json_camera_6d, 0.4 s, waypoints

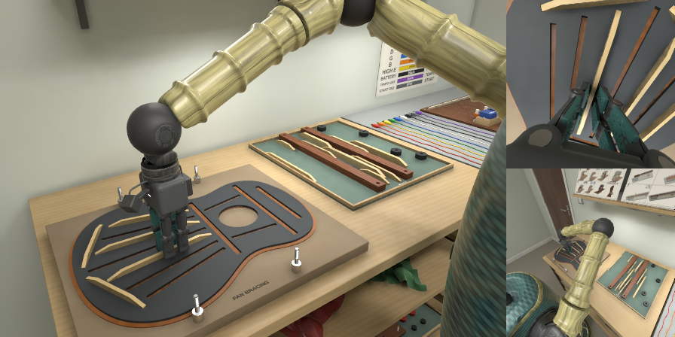R -155 142 731, 3 89 45, -62 -34 71, 16. Base. Camera 501, -2 -89 -45
{"arm": {"position": [-0.155, 0.142, 0.731], "rotation": [-0.786, 0.300, -0.541, -0.617, -0.340, 0.709], "gripper": 0.016}, "base": [0.000, 0.000, 0.000]}

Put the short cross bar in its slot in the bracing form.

{"arm": {"position": [-0.135, 0.098, 0.746], "rotation": [-0.837, 0.265, -0.478, -0.546, -0.366, 0.753], "gripper": 0.016}, "base": [0.000, 0.000, 0.000]}
